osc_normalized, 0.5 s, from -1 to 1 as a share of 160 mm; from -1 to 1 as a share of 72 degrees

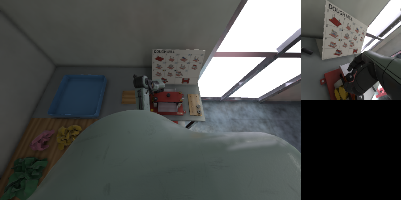R 509 -217 946, 1 0 -100, 24 -97 0, 39, tips 19 27 149, 30 84 150, 8 85 150, -13 48 78. Base. Camera 89 -22 1699, 43 -15 -89, -34 -94 0

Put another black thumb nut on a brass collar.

[-0.040, -0.049, 0.224, 0.000, 0.000, 0.000, 0.35, 0.006, 0.003, -0.001, 0.000, 0.000, 0.000, 0.000, 0.000, 0.000, 0.000, 0.000, 0.008, 0.000, 0.000, 0.000]
